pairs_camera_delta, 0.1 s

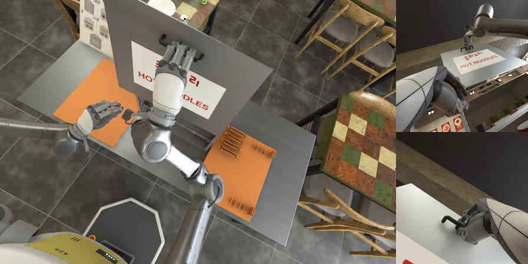R -39 -191 468, 33 -85 41, 18 -37 -91, 0, tips 19 50 132, 25 57 135, 6 49 132, -11 54 131. L -306 -85 766, 72 -46 52, -33 44 84, 12, tips 16 -37 134, 25 -65 136, 7 -64 136, -11 -43 72. Base. Camera 1077, 17 -33 -93

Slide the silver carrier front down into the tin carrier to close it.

R: position x=+0 y=+1 z=-2 grip=+1 thumb thumb_x=+4 thumb_y=+35 thumb_z=-21 index index_x=-6 index_y=-25 index_z=-14 middle middle_x=-1 middle_y=-5 middle_z=-3 ring ring_x=+0 ring_y=+0 ring_z=+1 | L: position x=+0 y=+0 z=+0 rotation rx=+0.1 ry=+0.0 rz=+0.0 grip=+1 thumb thumb_x=+0 thumb_y=+1 thumb_z=+0 index index_x=+0 index_y=-1 index_z=-1 middle middle_x=+0 middle_y=+0 middle_z=+0 ring ring_x=+0 ring_y=+0 ring_z=+0 | base forward=+0 left=+0 turn_left=+0.0
